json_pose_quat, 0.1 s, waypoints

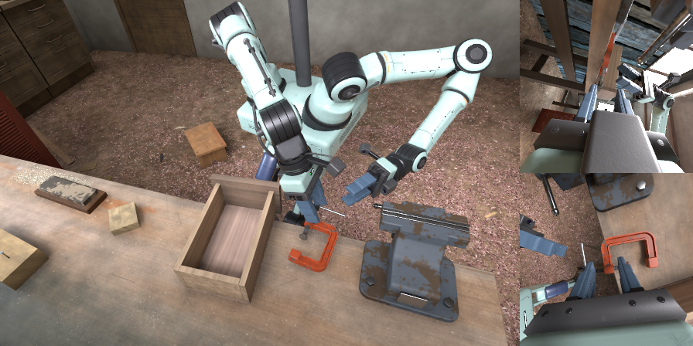R 309 303 67, -6 34 -94, 98 19 1, 41. L 190 336 17, 94 -33 3, 1 12 99, 35. Camera 672 487 589, -52 -48 -71, -61 79 -9
{"right": {"position": [0.309, 0.303, 0.067], "rotation": [0.131, -0.627, -0.760, -0.114], "gripper": 0.041}, "left": {"position": [0.190, 0.336, 0.017], "rotation": [0.608, 0.543, 0.437, 0.380], "gripper": 0.035}}

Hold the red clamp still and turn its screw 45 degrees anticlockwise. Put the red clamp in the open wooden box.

{"right": {"position": [0.310, 0.304, 0.066], "rotation": [0.135, -0.628, -0.758, -0.115]}, "left": {"position": [0.204, 0.333, 0.007], "rotation": [0.600, 0.551, 0.420, 0.400]}}
